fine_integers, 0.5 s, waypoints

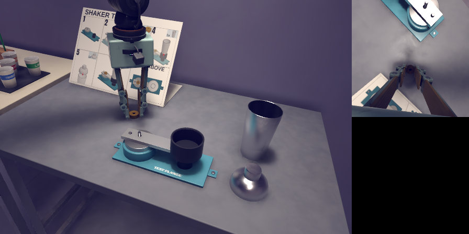R 613 -392 28, 0 0 -100, -62 79 0, 31. Camera 21 -746 467, 78 27 -56, 36 -93 5
61341,-39196,2802,10274,-29673,-3,3086

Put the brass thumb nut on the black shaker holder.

60710,-39574,5459,11777,-29113,4,25
